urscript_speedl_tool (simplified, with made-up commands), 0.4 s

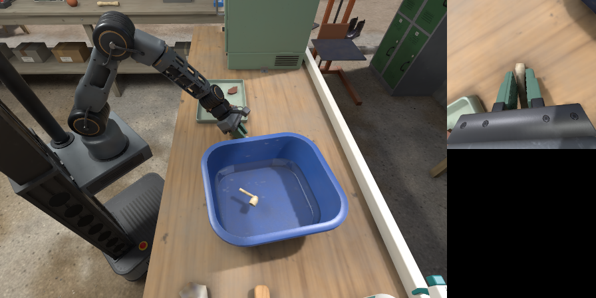R 67 646 610, 60 76 -24, -37 1 -93, 17. Camera 677, 0 77 64, 100 1 0

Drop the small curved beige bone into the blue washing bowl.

speedl(in_tool([0.122, 0.023, -0.118, -0.11, 0.03, 0.10]), a=5)
rq_move(254)
